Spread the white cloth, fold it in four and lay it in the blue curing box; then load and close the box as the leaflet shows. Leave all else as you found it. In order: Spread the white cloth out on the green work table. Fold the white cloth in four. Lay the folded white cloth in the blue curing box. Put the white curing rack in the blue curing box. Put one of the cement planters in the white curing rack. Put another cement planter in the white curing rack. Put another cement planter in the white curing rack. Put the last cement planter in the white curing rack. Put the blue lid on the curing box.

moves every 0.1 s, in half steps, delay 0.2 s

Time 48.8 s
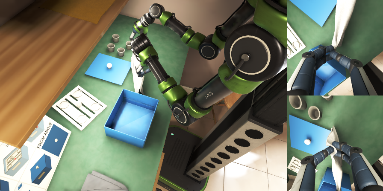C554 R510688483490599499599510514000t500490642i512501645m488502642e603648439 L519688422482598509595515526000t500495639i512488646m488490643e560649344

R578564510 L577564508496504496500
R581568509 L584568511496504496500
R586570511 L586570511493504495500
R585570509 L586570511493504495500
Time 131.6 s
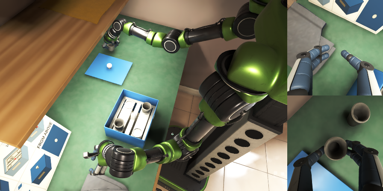C554 R463720514494591542586484548041t500471645i512531646m488528646e558659459 L469697304454588489479501598029t500524645i512477647m488477646e564694324

R504482500
hold
R502496500
hold
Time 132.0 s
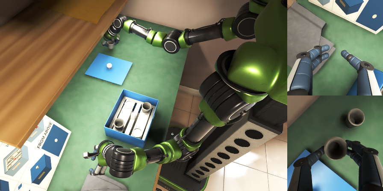C554 R464716514494591542586484548041t500471645i512531646m488528646e559660459 L469697304454588489479501598029t500524645i512477647m488477646e564694324

hold
R508492481
R516486460
R526478425
R533472400
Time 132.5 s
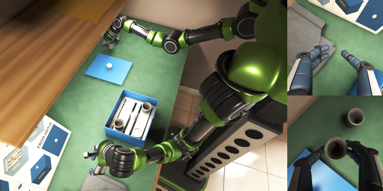C554 R464715513494591541586484548041t500471645i512531646m488528646e559660459 L469697304454588489479501598029t500524645i512477647m488477646e564694324

R539468381
R541466377
R541464375498502500500
R541466375
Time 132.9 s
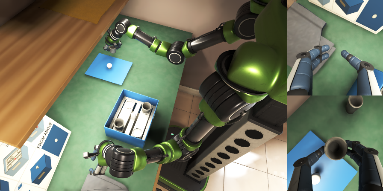C554 R469711495494591542586484548041t500471645i512531646m488528646e566670450 L469697304454588489479501598029t500524645i512477647m488477646e564694324

R541466375
R541466375
R541464375
R541464375
